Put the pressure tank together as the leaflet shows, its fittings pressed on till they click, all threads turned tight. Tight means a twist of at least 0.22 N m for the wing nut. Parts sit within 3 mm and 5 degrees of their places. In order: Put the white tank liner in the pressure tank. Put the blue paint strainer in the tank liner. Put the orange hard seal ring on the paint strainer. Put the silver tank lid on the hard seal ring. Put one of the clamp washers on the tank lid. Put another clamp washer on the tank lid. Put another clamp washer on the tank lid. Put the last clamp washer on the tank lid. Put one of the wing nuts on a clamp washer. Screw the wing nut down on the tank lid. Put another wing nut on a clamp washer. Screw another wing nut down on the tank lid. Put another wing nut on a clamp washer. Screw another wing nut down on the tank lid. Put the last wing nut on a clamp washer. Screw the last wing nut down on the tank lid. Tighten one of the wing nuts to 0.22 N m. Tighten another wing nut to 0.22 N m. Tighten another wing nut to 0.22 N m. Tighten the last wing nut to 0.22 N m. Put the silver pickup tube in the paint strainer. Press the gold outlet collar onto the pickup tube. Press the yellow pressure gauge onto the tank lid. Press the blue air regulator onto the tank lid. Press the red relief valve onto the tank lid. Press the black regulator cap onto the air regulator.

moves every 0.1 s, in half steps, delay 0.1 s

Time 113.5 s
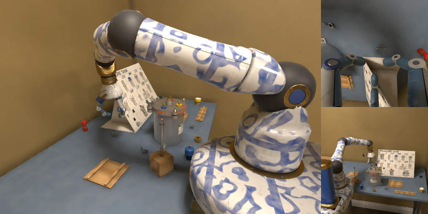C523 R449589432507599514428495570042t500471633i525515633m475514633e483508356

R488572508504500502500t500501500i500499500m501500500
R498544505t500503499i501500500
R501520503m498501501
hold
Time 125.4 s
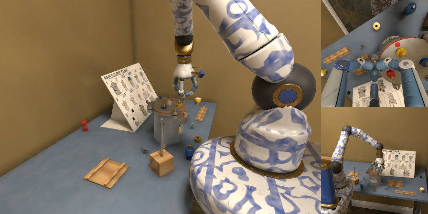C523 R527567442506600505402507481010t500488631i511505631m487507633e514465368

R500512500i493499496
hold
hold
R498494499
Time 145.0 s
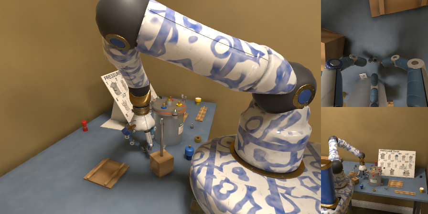C523 R484606404504600505459497591039t500472633i524514633m476514633e485498334

R502538505490508509500
R501526503493502506500
hold
hold
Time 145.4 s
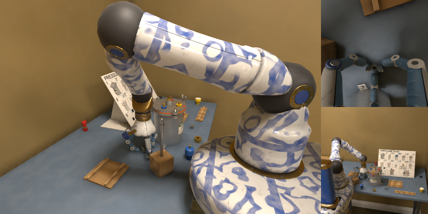C523 R484612404500600500462500592039t500472633i524514633m476514633e484501340

R502500501
hold
Rt500503500i497498500m503499500
Rt500506500i495497500m505497500
hold
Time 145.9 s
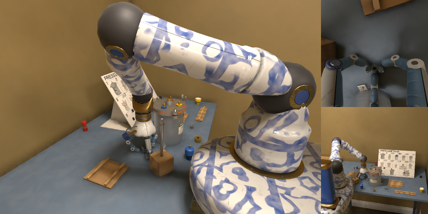C523 R484612404500600500462500592034t500475633i522513633m478513633e484501340

Rt500504500i495497500m504497500
Rt500503500i495497500m505497500
Rt500503500i495497500
Rt500503500i495497500m505498500
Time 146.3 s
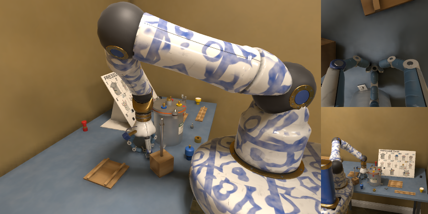C523 R484612404500600500462500592023t500480633i516509633m483510633e484501340

Rt500504500i495497500m505497500
Rt500504500i495497500m505497500
Rt500505500i495497500m502499500
Rt500505499i500500499m500500499
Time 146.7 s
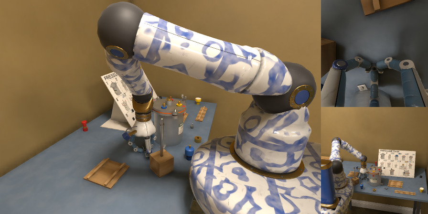C523 R484612404500600500462500592014t500484633i512506634m486508634e484501340

Rt500505499
Rt500501499i497499498m504498498
Rt500502498i493496496m507496496
Ri492496496m508495496
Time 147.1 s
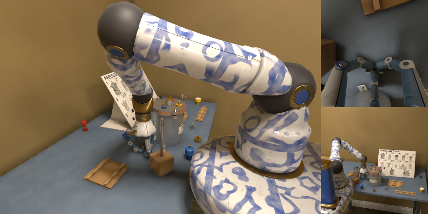C523 R484612404500600500462500592012t500486633i511506633m486508633e484501340

Rt500503498
R500494500i494498497
R498472499503500497500t500504497
R497446497507500494500
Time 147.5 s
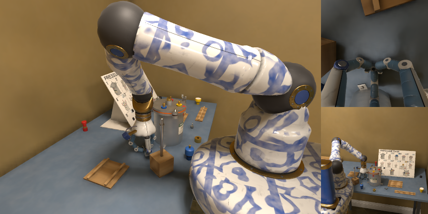C523 R484611404500600500462500592011t500486633i510505632m487508633e484501340

R496418494510500493500e519462447
R495398496510500493500i493497496m507495495e525456443
R497388497t500505497m508495494e531450455
R498386499502500496500e533448469
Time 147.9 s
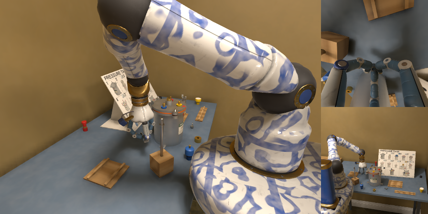C523 R483589403504600507462495592010t500486632i510505632m487507633e490489328

R499384502i493497496e535450476
R498386504e534454482
R499396502e530462487
R499412502e525470489
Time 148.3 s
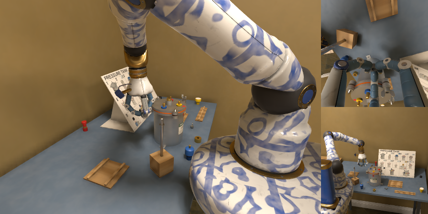C523 R483566403505600507462495592010t500486632i510505632m487507633e497479324

R499436502e516480494
R499460502
R499482502
Rt500503498i495498498m506496496
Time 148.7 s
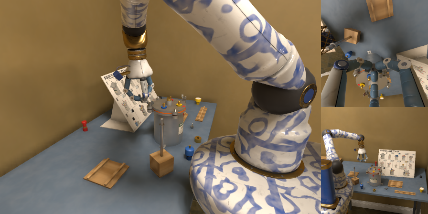C523 R484556403505600507462496592010t500486632i510505632m487507633e500476323

R500500500
hold
Ri495498497
B498496500
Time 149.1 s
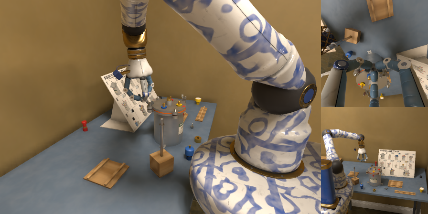C523 R484556403505600507462496592011t500485632i510505633m487507633e500476323

B495489500
B491481500
B488474500
B485468500
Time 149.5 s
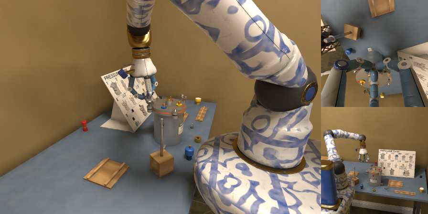C523 R489556409505600507462496592011t500485632i510505633m487507633e505476329

B483463500
B481458499
B479456499
B479455500
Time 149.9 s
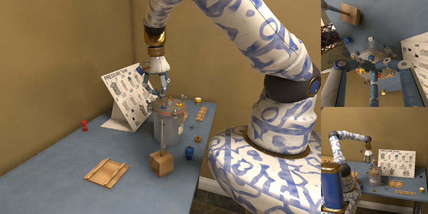C523 R503556423505600507462496593011t500485632i510505633m487507633e519476342

B479455500
B480457500
B482460499
B484465499
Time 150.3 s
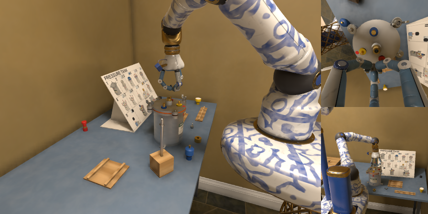C523 R517556438505600507462496593011t500485632i510505633m487507633e533476357

B487471500
B490478500
B493486500
B497493500
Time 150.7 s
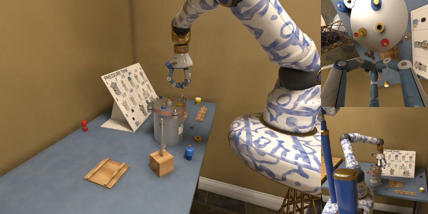C523 R524556445505600506462496593011t500485632i510505633m487507633e539476364

hold
hold
hold
hold
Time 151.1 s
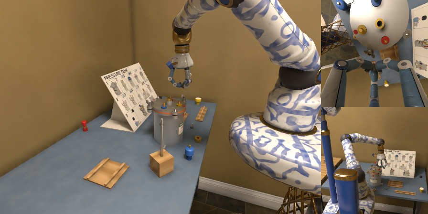C523 R525556446505600507462496593011t500485632i510505633m487507633e541476365

hold
R498500490498476499500
R495500481496450498500
R493500471495426498500e531468494
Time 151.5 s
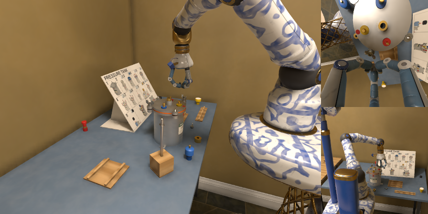C523 R524556444505600506447497585011t500485632i510505633m487507633e543473365

R489502465495410498500t500504498i494497496m508496495e535464496
R488502462493402497500t500505497i493497495m508495494e540460498
R488502462493402497500e541460505
R490502463494402499500e544462508
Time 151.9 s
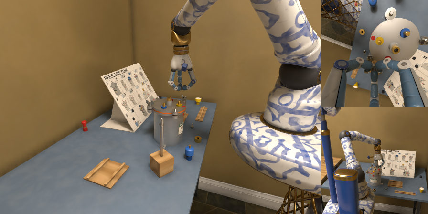C523 R522557436504600505405502531010t500486632i510505632m487507633e551465365

R490500463494402499500e544464510
R489500460495400498500e542468514
R488502462495400498500e538470517
R488502462494402499500e538472519
